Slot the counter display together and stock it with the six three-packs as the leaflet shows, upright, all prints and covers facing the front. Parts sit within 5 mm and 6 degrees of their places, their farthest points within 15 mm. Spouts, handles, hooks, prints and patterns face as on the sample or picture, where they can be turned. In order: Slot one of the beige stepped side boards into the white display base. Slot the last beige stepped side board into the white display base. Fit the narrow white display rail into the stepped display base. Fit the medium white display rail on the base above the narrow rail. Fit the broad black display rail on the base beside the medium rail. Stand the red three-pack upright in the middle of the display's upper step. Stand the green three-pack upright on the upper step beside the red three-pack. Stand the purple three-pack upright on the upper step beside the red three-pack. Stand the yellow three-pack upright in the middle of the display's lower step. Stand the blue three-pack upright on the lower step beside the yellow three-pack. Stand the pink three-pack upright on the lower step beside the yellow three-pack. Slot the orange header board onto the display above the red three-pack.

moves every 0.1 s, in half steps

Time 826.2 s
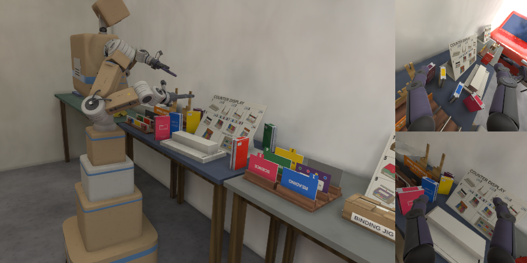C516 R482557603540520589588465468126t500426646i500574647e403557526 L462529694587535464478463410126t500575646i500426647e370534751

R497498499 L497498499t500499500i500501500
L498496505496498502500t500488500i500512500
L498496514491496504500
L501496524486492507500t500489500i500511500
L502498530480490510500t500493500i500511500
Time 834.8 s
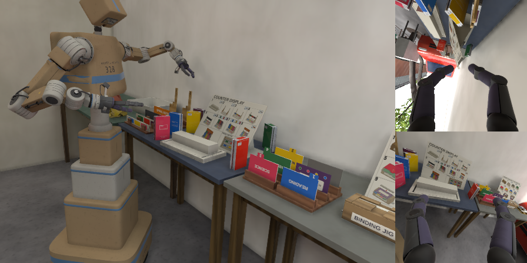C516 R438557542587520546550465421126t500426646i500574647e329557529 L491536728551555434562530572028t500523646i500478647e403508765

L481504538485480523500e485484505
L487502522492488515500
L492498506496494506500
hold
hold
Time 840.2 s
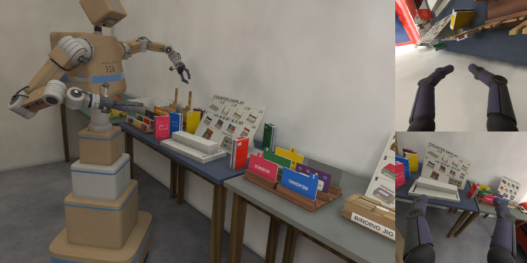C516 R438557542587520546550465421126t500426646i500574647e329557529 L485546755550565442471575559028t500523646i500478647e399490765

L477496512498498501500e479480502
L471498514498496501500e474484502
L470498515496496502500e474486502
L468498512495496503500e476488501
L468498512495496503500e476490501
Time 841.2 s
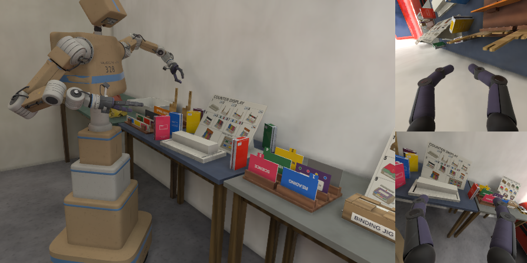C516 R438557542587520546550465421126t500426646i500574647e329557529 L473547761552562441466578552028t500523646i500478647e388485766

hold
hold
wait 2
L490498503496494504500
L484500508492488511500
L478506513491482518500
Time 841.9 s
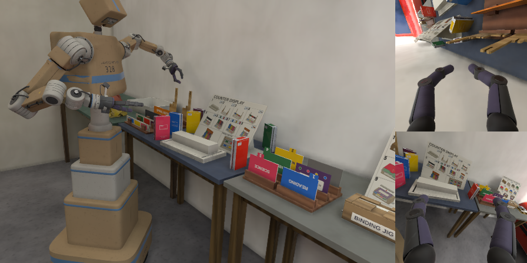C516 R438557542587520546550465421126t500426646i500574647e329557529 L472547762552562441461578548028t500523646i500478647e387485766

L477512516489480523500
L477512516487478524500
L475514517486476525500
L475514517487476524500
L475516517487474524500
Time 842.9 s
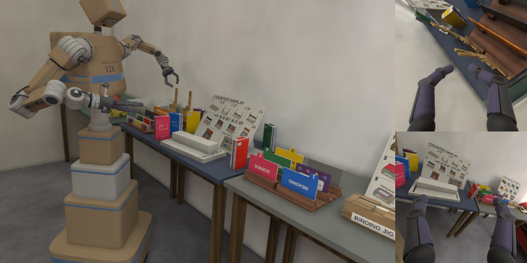C516 R438557542587520546550465421126t500426646i500574647e329557529 L459557772547571448418557504028t500523646i500478647e385486766

L477522512489474523500
L477522512489474523500
L477524512487474524500
L477526512489474523500
L477528512489472523500
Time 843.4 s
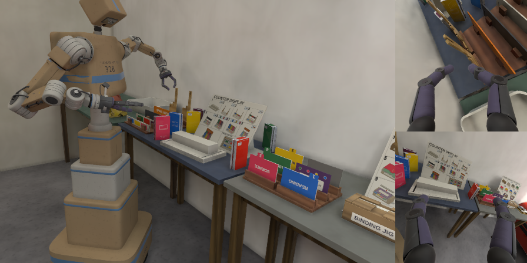C516 R438557542587520546550465421126t500426646i500574647e329557529 L453565776543575451410537477028t500523646i500478647e386489767

L477530512489472523500
L479530511489472523500
L479530513491472522500
L479532511491474522500
L479534513491474522500
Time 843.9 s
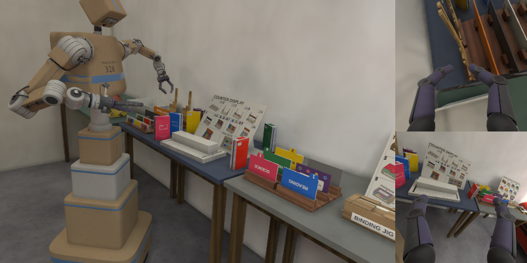C516 R438557542587520546550465421126t500426646i500574647e329557529 L448574779539579454414515452028t500523646i500478647e387493767

L480532510491474522500
L484524508493480517500
L488516504496486511500
L494506501498492505500
hold
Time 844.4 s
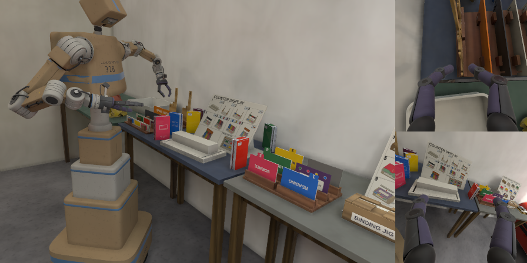C516 R438557542587520546550465421126t500426646i500574647e329557529 L444580782536582455422500438028t500523646i500478647e389497768

hold
hold
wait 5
L508516489
L516536479501500502500
L523550470
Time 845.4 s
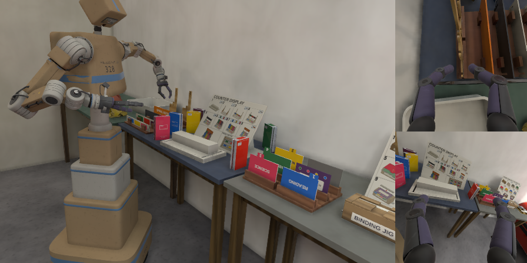C516 R438557542587520546550465421126t500426646i500574647e329557529 L446584780536582455422500438028t500523646i500478647e390499768

L527554469
L524552468
L520546472
L516538474
L513532478
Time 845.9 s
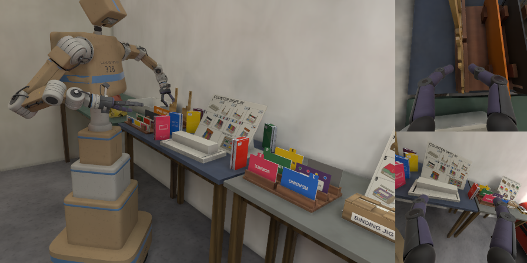C516 R438557542587520546550465421126t500426646i500574647e329557529 L452598772535582455422499438028t500523646i500478647e394505767

L509518487
L502504495
hold
L497496499t500494500i500505500
hold
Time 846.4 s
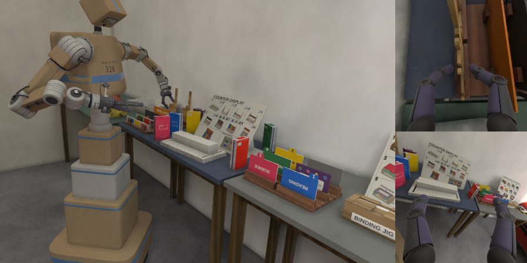C516 R438557542587520546550465421126t500426646i500574647e329557529 L454601771535582455422500438027t500522646i500478647e395506767

Lt500494500i500505500
Lt500494500i500505500
Lt500494500i500505500
Lt500494500i500505500
Lt500494500i500505500
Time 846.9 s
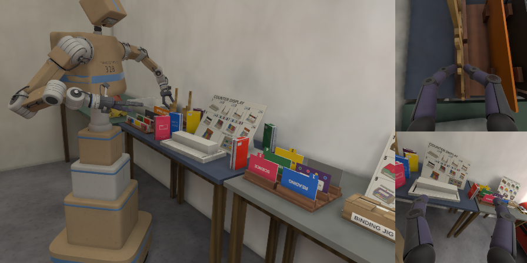C516 R438557542587520546550465421126t500426646i500574647e329557529 L454601771535582455422500438009t500512646i500486647e395506767

Lt500494500i500505500
Lt500499500i500505500
Lt500500499i500506500
Lt500491496i500510496
Lt500477488i500527484
Lt500467479i500540469
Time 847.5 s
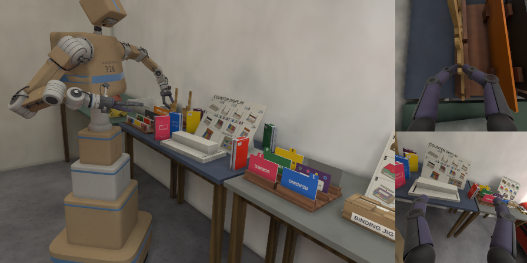C516 R438557542587520546550465421126t500426646i500574647e329557529 L454601771535582455422500438000t500508646i500491647e395506767

Lt500466477i500543465
Lt500466477i500543465
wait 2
L500476500
L500456500
L497446499
L496450497
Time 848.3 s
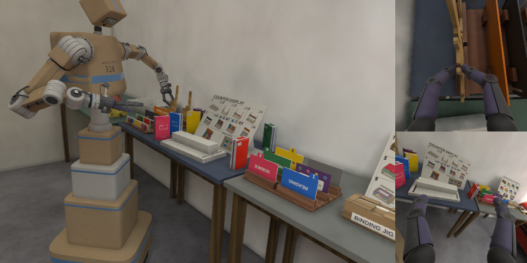C516 R438557542587520546550465421126t500426646i500574647e329557529 L454594771536582455422500437000t500507646i500491646e393503767

L498468496
hold
L499496498
hold
L498494496
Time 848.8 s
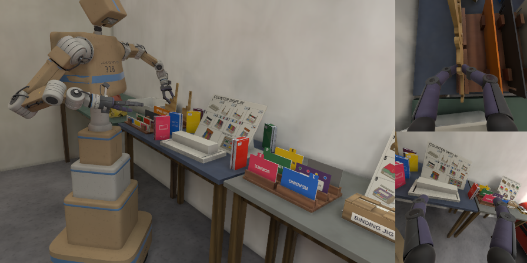C516 R438557542587520546550465421126t500426646i500574647e329557529 L454591771535582455422500438000t500507646i500491646e391501768

L505478493499500498500
L515460486498498496500
L524444477498494496500
L530432471497494495500
L534424470496494496500
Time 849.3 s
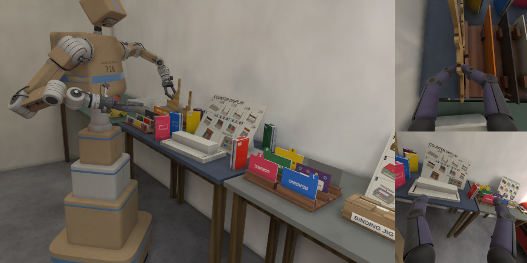C516 R438557542587520546550465421126t500426646i500574647e329557529 L459580767539581456424501435000t500507646i500491646e388498768

L532426470496494496500
L524438477t500468478i500544464
L518454482498498496500
L508476489
L502490495
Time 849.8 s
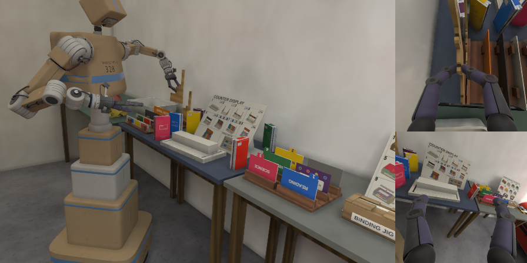C516 R438557542587520546550465421126t500426646i500574647e329557529 L465567762543579455426502433000t500507646i500491646e386496768

hold
hold
L498496496
B498495502
B494486508
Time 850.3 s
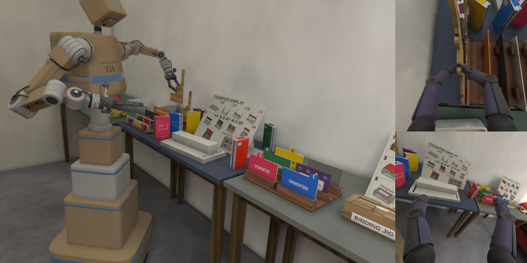C516 R438557542587520546550465421126t500426646i500574647e329557528 L465567761543578455426502433000t500507646i500491646e386496767

B490476514
B487468519
B483461523
B481454528
B479450530
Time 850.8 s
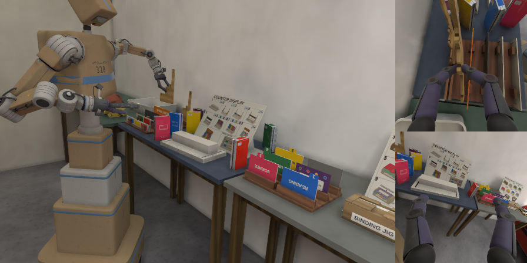C516 R435557529583520552556465425126t500426646i500574647e327557508 L445567750546578458431502427000t500507646i500491646e365495750

B478447531
B478445532
B479447532
B480452529
B482457526
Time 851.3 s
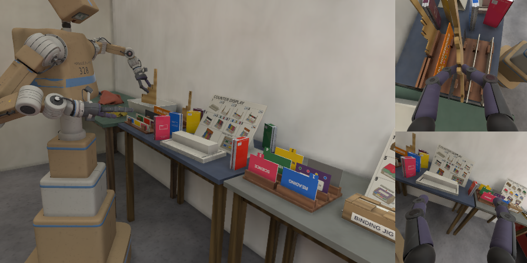C516 R432557510576520561564465432126t500426646i500574647e327557477 L416567731551578464440502420000t500507646i500491646e338496722

B485464522
B487470518
B491480512
B496490506
hold
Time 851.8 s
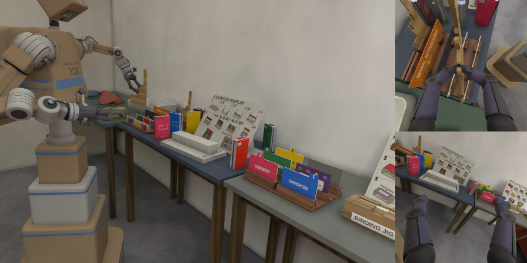C516 R431557500573520566568465435126t500426646i500574647e329557462 L403566720553578467445502417000t500507646i500491646e326496708

hold
hold
hold
hold
L522494496502496499500
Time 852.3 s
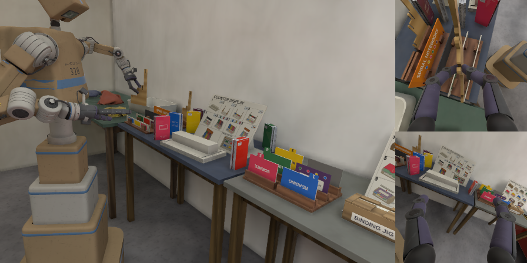C516 R432557501573520566568465435126t500426646i500574647e329557463 L404567721552578467445502417000t500507646i500491646e326496708

L550494497502492499500
L579494496503488496500
L596492495504486496500
L606492492504484496500
L608490488504482496500
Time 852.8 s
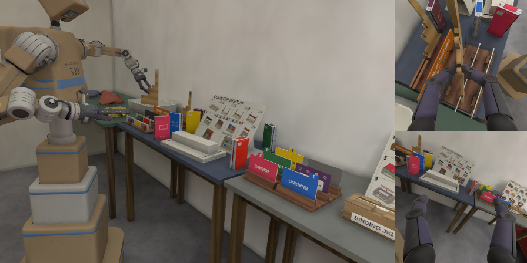C516 R432557501573520566568465435126t500426646i500574647e329557463 L425566721557578474454505411000t500507646i500491646e338502710

L609490486505480493500
L609488486505478493500
L606488483505478493500
L606488479507476492500
L606486474506474490500t500469479i500544463
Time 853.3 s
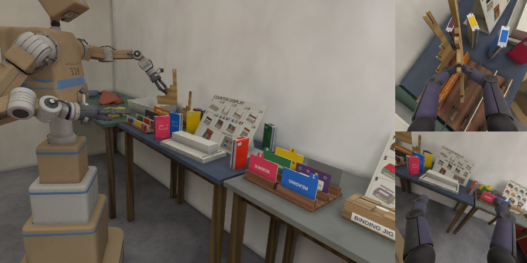C516 R432557501573520566568465435126t500426646i500574647e329557463 L454564717565575489472511405000t500507646i500491646e357509708

L606484470505474488500e572516478
L604482462505472488500e576510473
L600482454505470488500
L595482444504466489500
L588480434504464489500e582532445
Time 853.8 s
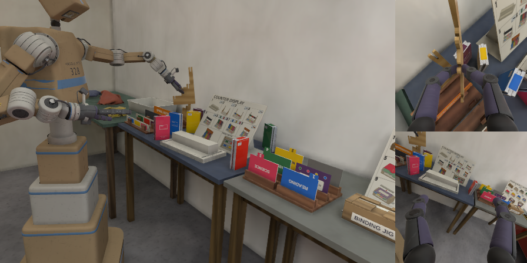C516 R432557501573520565568465435126t500426646i500574647e329557463 L482561707571569510499515401000t500507646i500491646e377513700

L572480424503462492500e578542437
L553486418502460495500e573546428
L530486409500460496500e564554421
L513488400496460497500e558564406
L493492396494462501500e547566401
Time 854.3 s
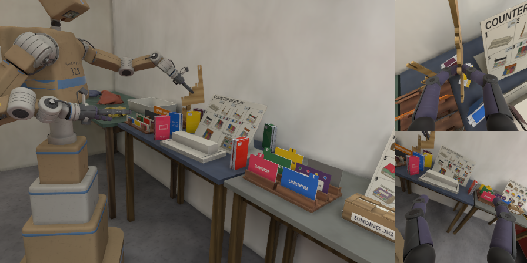C516 R432557501573520566568465435126t500426646i500574647e329557463 L495557686567567534533514407000t500507646i500491646e395526680

L478496393493464504500e536564397
L467506394492468502500e521558407
L462520398490472503500e506550423
L463540404490476503500e497542441
L463556413490480503500e492534457
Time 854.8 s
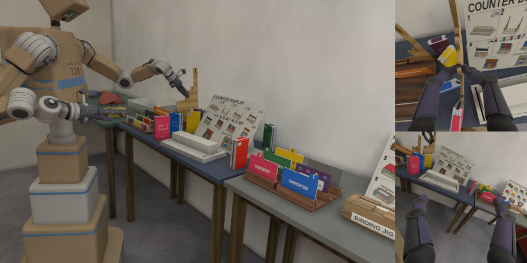C516 R432557501573520566568465435126t500426646i500574647e329557463 L487562659554572544557508418000t500507646i500491646e399541658

L462566420493482504500e488532468
L460568424493484504500
L456566430494486505500
L453560434494486505500
L461544448494490505500
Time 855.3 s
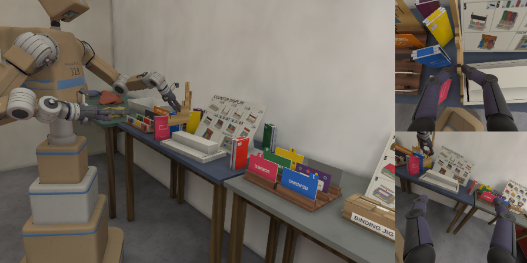C516 R432557501573520566568465435126t500426646i500574647e329557463 L477580639544577547568506427000t500507646i500491646e397548650

L470530462496492504500
L483514479
L493502495
L496498502498500501500
hold
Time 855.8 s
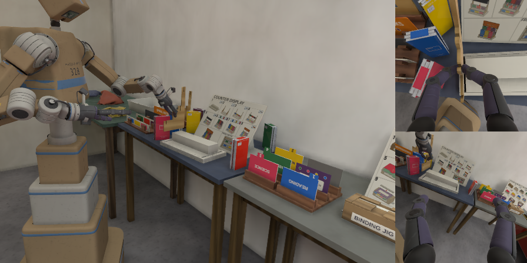C516 R432557501573520566568465435126t500426646i500574647e329557463 L473584633541579547570506429000t500507646i500491646e396550647

hold
hold
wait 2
L496498504
hold
hold
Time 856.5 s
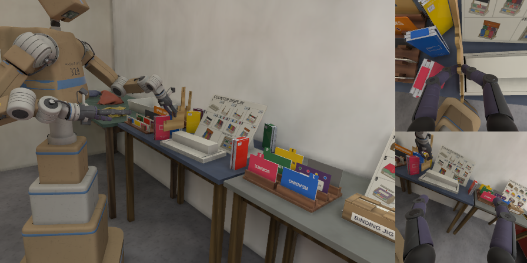C516 R432557501573520566568465435126t500426646i500574647e329557463 L472584634540579546570506429000t500507646i500491646e396550647

L497496504
Lt500469480i500545462
L498498501
L498512501
L500528500502498499500
L500540500501498497500
L501544497
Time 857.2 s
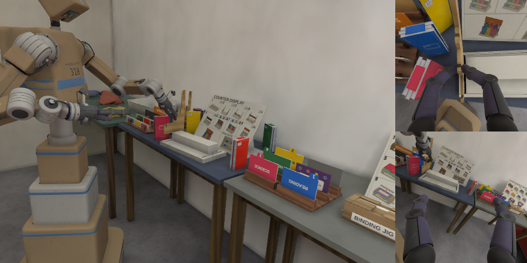C516 R432557501573520566568465435126t500426646i500574647e329557463 L473590634540578547571506430000t500507646i500492646e395550647

L501542497
L501534497
L499520498
hold
hold
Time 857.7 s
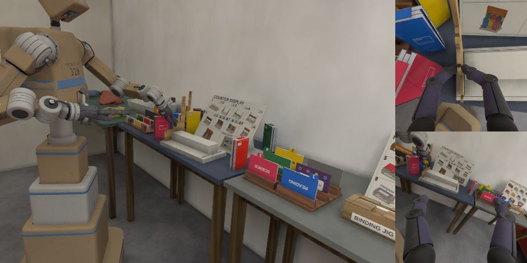C516 R432557501573520566568465435126t500426646i500574647e329557463 L473597633541578547571505430000t500507646i500491646e395551646

hold
hold
L498498501
L498502501
L498504501
L498504501
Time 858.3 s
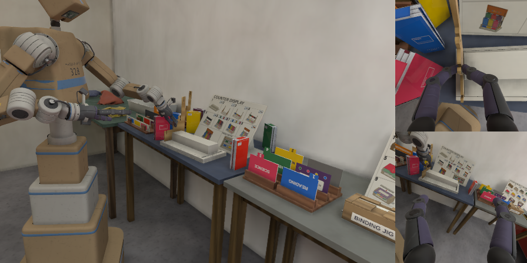C516 R432557501573520566568465435126t500426646i500574647e329557463 L474598633541578547571505430000t500507646i500492646e395551646

L498506501
L496506502
L496504502
L496506502e496506493
L499506503e496506491
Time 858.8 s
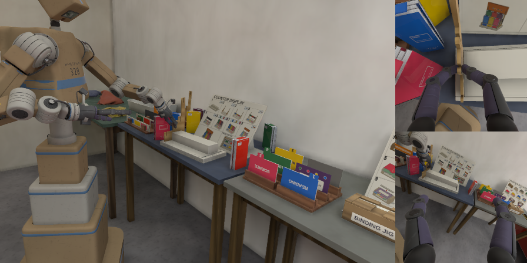C516 R432557501573520566568465435126t500426646i500574647e329557463 L473600632541578547571505430000t500507646i500491646e394552645

L497508504e496504493
L498510505
L499512507
L500514509
L500516509
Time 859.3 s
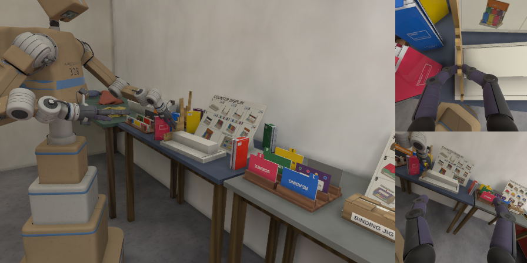C516 R432557501573520566568465435126t500426646i500574647e329557463 L473601631541578547571505430000t500507646i500492646e394552644

L501516511
L501520511t500467477i500543466e495506489
L501524511e494508487
L501526511e495506489
L499528512e494506492
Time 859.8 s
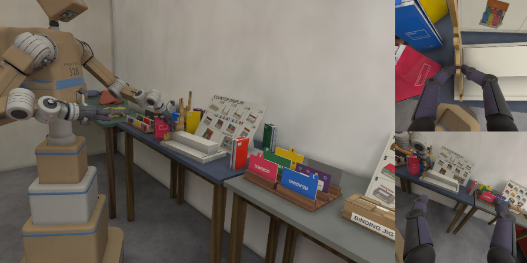C516 R431557501573520566568465435126t500426646i500574647e329558463 L473602632542578547571504430000t500505644i500490646e394553642

Le494506492
L501494497500500500500
hold
L499494498
hold
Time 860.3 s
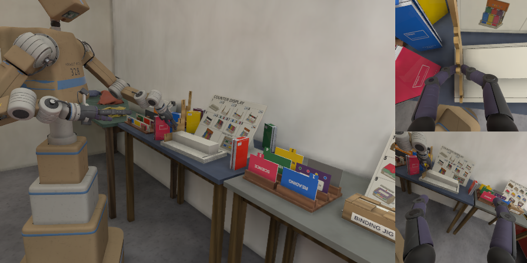C516 R432557501573520566568465435126t500426646i500574647e329557463 L474602632542578547571504430000t500505645i500490646e394553642

hold
hold
hold
L498500501
L496504502
L496504502
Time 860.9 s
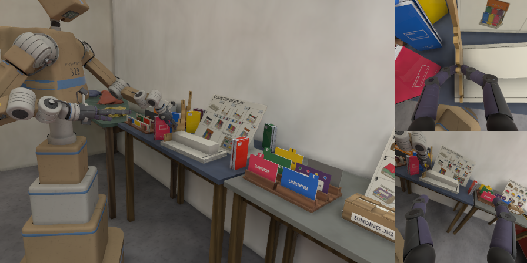C516 R432557501573520566568465435126t500426646i500574647e329557463 L474603632542578547571504430000t500505645i500490646e394553642

L496506502498500501500
L496508502
L496510502
L495512503e496506487
L495514503
